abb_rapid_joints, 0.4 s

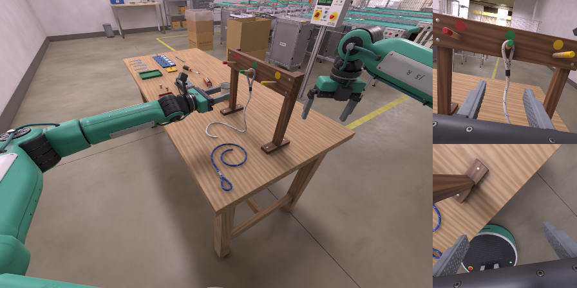R joints 100 44 -86 86 -84 102 -137, 651 -284 221, 0 0 -100, 0 -100 0, 110. L joints 78 41 -84 92 -133 -3 34, 761 56 230, 61 -79 3, -79 -61 0, 55. Torso joints 539. Camera 139 9 536, 73 8 -68, 11 -99 0
T_ROB_R: MoveAbsJ [100.2,44.0,-85.6,85.5,-83.5,101.8,-137.5], vmax, fine, tool0;
T_ROB_R: g_MoveTo 110.0;
T_ROB_L: MoveAbsJ [78.5,40.6,-83.8,91.7,-133.3,-3.2,34.4], vmax, fine, tool0;
T_ROB_L: g_MoveTo 55.1;
Set_torso [539.0];

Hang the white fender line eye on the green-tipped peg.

T_ROB_R: MoveAbsJ [100.2,43.9,-85.7,85.5,-83.6,101.8,-137.5], vmax, fine, tool0;
T_ROB_L: MoveAbsJ [78.6,42.4,-84.2,93.3,-133.0,-3.8,34.3], vmax, fine, tool0;
